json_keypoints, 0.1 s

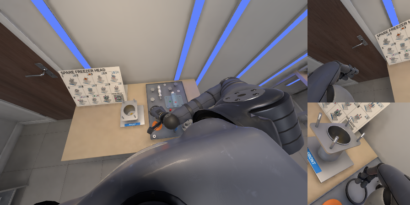R 296 -149 144, 1 0 -100, 100 4 1, 56, tips 15 11 125, 24 82 125, 6 82 125, -10 40 66, -21 40 59. L 414 448 536, 0 0 -100, -100 0 0, 96, tips 15 12 123, 21 -106 124, 4 -106 125, -13 -107 122, -28 -104 102. Base. Head -29 62. Camera 106 -31 792, 41 -22 -89, -48 -88 0
{"right": {"points": [295.3, -148.6, 264.1, 258.1, -150.3, 143.9, 333.9, -147.0, 144.4], "thumb": [15.1, 11.3, 124.5], "index": [23.8, 82.4, 125.5], "middle": [6.1, 82.1, 125.4], "ring": [-10.0, 40.2, 65.7], "little": [-20.9, 39.6, 59.2]}, "left": {"points": [414.1, 448.4, 656.2, 356.1, 448.3, 536.2, 472.1, 448.3, 536.2], "thumb": [15.0, 12.0, 123.1], "index": [21.1, -105.6, 124.2], "middle": [4.0, -106.2, 125.3], "ring": [-12.6, -106.9, 121.5], "little": [-28.2, -104.4, 102.2]}, "base": [0.0, 0.0, 0.000], "head": [-0.503, 1.089]}

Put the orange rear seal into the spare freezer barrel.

{"right": {"points": [281.9, -154.1, 216.3, 244.5, -156.0, 96.1, 320.6, -152.1, 96.5], "thumb": [15.3, 11.2, 124.5], "index": [23.7, 82.5, 124.7], "middle": [6.9, 82.4, 125.4], "ring": [-10.1, 40.5, 66.2], "little": [-20.6, 39.5, 59.2]}, "left": {"points": [414.5, 448.7, 655.8, 356.5, 448.7, 535.8, 472.5, 448.7, 535.8]}, "head": [-0.502, 1.088]}
